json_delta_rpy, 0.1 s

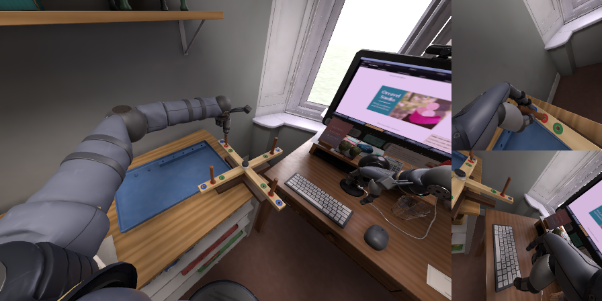R 538 -322 183, 0 0 -100, 95 30 0, 42, tips 15 8 124, 15 86 125, 7 44 74, -10 40 66, -22 39 59. L 731 208 187, 1 -2 -100, -95 -30 -1, 7, tips 15 -35 124, 24 -54 125, 6 -59 125, -10 -42 60, -22 -40 54. Base. Head 17 43. Camera 130 25 640, 70 22 -68, 30 -96 0

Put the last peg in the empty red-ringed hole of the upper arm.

{"left": {"position": {"x": 0.4, "y": -0.1, "z": -1.2}, "rotation": {"roll": 0.2, "pitch": 0.3, "yaw": 0.0}, "grip": 0.00}}
